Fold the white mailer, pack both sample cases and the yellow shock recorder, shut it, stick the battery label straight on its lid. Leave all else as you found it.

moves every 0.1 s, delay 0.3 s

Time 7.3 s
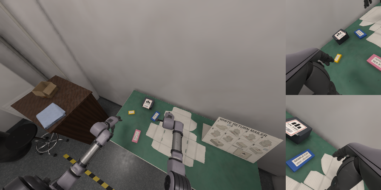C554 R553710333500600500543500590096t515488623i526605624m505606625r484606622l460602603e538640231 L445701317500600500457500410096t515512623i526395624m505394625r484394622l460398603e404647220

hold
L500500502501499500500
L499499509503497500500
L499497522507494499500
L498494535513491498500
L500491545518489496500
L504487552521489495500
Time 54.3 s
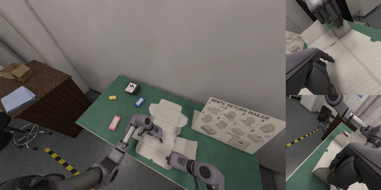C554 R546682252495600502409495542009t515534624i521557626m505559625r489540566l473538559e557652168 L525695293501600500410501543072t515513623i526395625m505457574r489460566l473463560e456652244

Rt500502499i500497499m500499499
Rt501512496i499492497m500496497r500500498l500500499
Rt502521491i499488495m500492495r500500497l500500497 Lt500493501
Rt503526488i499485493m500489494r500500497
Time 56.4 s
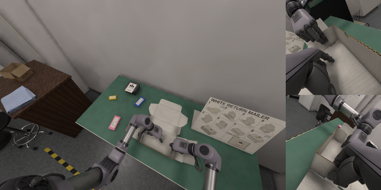C554 R555687272495600502409494542000t516540624i521552626m505552625r488542556l472539552e560652190 L525695293501600500410501543072t515513622i526396625m505457574r489460566l473463560e456652244

R494486486
R493487483
R492488480
R491489478t502521491i499487494m500492496
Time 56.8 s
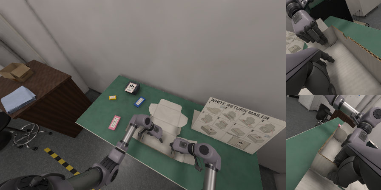C554 R555686271495600502409495542000t516539624i521552626m505552624r488543555l472540551e560652189 L525695293500600500410501543071t515513622i526395625m505457574r489460566l473463560e456652244

R493493484t501509497i500495498m500497499
Rt501500500i500501500m500501500 Lt500494502
R500498498t501500500
Rt501500499i500501500m500501500
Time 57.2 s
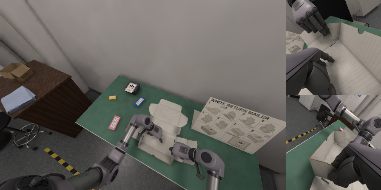C554 R552681264496600503409495542000t515539624i521551626m505551623r488543555l472540551e559653181 L525695293500600500410501543071t515512622i526395625m505457574r489460566l473463560e456652244

Rt500500499i500501500m500501500
Rt500499499i500502500m500502500 Lt500495501
Rt500495500i501507500m500506500r500499502l500499502
Rt500491500i501511500m500510501r500498506l500499504
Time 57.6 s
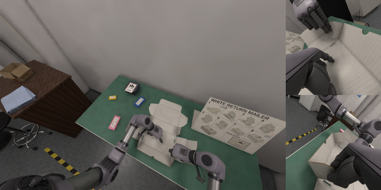C554 R551680262495600503409495542001t515536624i521553626m505552624r488543555l472540551e559653180 L525695293501600500410501543071t515513622i526396625m505457574r489460566l473463560e456652244

Rt500491500i501511499m500511501r500498507l501498505
Rt500495500r500498506l500498505
Ri500503500r500499505l500499504
Rt500500501l500500503
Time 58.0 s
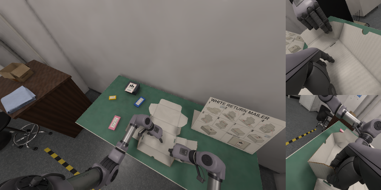C554 R551680262495600502409495542011t515532624i521559626m505558624r488542558l472539553e559653180 L525695293501600500410501543071t515512622i526396625m505457574r489460566l473463560e456652244

Rl500500502
Rr500500501
hold
hold
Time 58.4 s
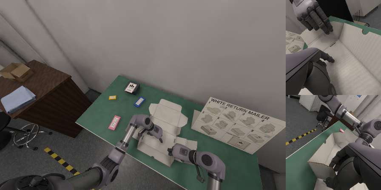C554 R551680262495600502409495542024t515527624i522566626m505566625r489540565l473538559e559653180 L525695293501600500410501543071t515512622i526396625m505457574r489460566l473463560e456652244

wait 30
R500481501t500498500i500503500m500503501
R501464505
R506467519
R509480533m500501500
R512490542
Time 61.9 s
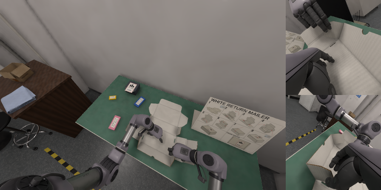C554 R551675263495600503409495542026t515526625i522567626m505567625r489540566l473538559e560652181 L525695293501600500410501543071t515512622i526396625m505457574r489460566l473463560e456652244

R515496545
R520502544
R524507541
R526510539
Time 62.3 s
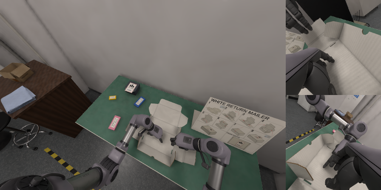C554 R556667277495600502409495542028t515525625i522569626m505569626r489540566l473538559e563650197 L525695293501600500410501543071t515512622i526396625m505457574r489460566l473463560e456652244

R525512539
R519517530
R512523518
R505529507
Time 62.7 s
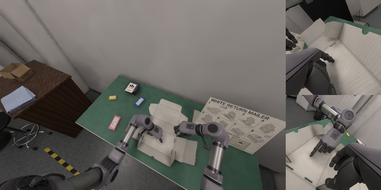C554 R566669295495600502409494542028t515525625i522569626m505569626r489540566l473538559e568644214 L525695293501600500410501543071t515512622i526396625m505457574r489460566l473463560e456652244

R501529501
R499519498
hold
hold
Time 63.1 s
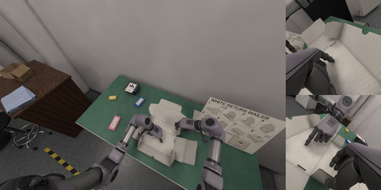C554 R570679303495600502409495542028t515525625i522569626m505569626r489540566l473538559e570639221 L525695293501600500410501543071t515512622i526396625m505457574r489460566l473463560e456652244

Rt500503500i500497500m500498500
Rt500506500i499494500m500494500
hold
Rt500505500i499494500m500494500
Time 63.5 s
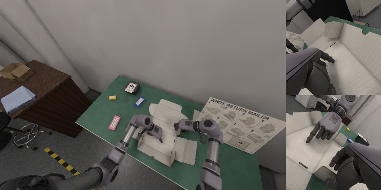C554 R570682303495600502409495542028t515525625i522569626m505569626r489540566l473538559e570640221 L525695293501600500410501543071t515512622i526396625m505457574r489460566l473463560e456652244

Rt500505500i499494500m500494500
Rt500505500i499494500m500494500
Rt500505500i499493500m500494500
Rt500505500i499493500m500494500
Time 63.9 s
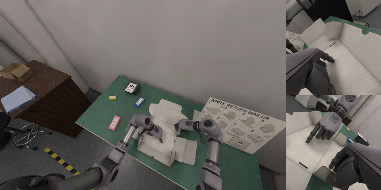C554 R570682302495600502409495542015t515532625i522562626m505562626r489540566l473538559e570640221 L525695293501600500410501543071t515512622i526396625m505457574r489460566l473463560e456652244

Rt500506500i499493500m500494500
Rt500506499m500495499
Rt500506498i500495498m500497498
Rt502516494i499491496m500493496r500500498l500500498
